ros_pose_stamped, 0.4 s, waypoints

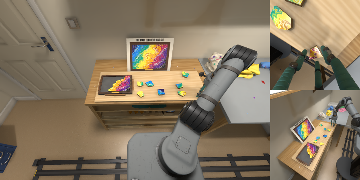R 492 -380 51, -1 0 -100, 98 -21 -1, 52. Base. Camera 13 167 813, 58 -2 -82, -3 -100 0
pose: {position: {x: 0.4925, y: -0.3797, z: 0.0505}, orientation: {x: -0.776, y: -0.630, z: 0.003, w: 0.006}}
gripper: {position: 0.0521}
base: {forward: 0.0000, left: 0.0000, turn_left: 0.000}

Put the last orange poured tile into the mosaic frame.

pose: {position: {x: 0.4916, y: -0.3800, z: 0.0400}, orientation: {x: -0.776, y: -0.630, z: 0.003, w: 0.004}}
base: {forward: 0.0000, left: -0.0001, turn_left: 0.000}
